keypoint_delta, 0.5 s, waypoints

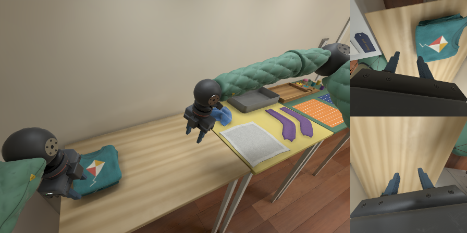R 80 462 491, -13 99 8, 69 14 -71, 49. L -284 465 271, 5 98 17, -7 -17 98, 47. Base. Camera 1464, 0 60 80, 100 -1 0

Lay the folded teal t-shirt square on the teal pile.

R575490573516508489526496498 L517486517503508486485499476
